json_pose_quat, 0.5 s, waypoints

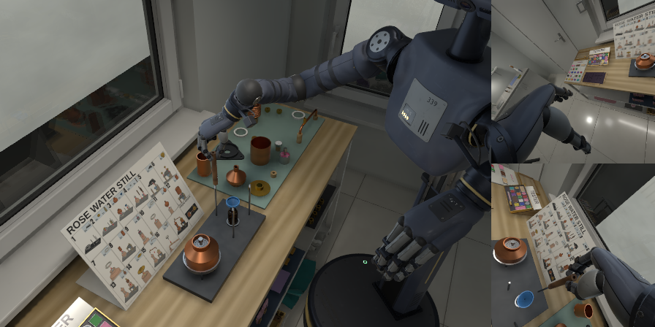R 584 -254 290, 1 1 -100, 99 -13 1, 6, tips 14 35 124, 24 56 125, 6 55 125, -10 43 56, -22 42 51. L 410 351 521, 0 0 -100, -100 0 0, 96, tips 15 12 123, 21 -106 124, 4 -106 125, -13 -107 122, -28 -104 102. Base. Camera 810 645 1077, -26 -70 -66, -94 33 2
{"right": {"position": [0.584, -0.254, 0.290], "rotation": [0.002, 0.752, 0.659, 0.007], "gripper": 0.006, "thumb": [0.014, 0.035, 0.124], "index": [0.024, 0.056, 0.125], "middle": [0.006, 0.055, 0.125], "ring": [-0.010, 0.043, 0.056], "little": [-0.022, 0.042, 0.051]}, "left": {"position": [0.410, 0.351, 0.521], "rotation": [0.002, 0.708, -0.706, 0.000], "gripper": 0.096, "thumb": [0.015, 0.012, 0.123], "index": [0.021, -0.106, 0.124], "middle": [0.004, -0.106, 0.125], "ring": [-0.013, -0.107, 0.122], "little": [-0.028, -0.104, 0.102]}, "base": [0.000, 0.000, 0.000]}

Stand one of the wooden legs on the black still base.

{"right": {"position": [0.584, -0.254, 0.279], "rotation": [0.006, 0.752, 0.659, 0.008], "gripper": 0.000, "thumb": [0.014, 0.049, 0.120], "index": [0.022, 0.048, 0.123], "middle": [0.006, 0.050, 0.123], "ring": [-0.011, 0.042, 0.056], "little": [-0.021, 0.041, 0.052]}}
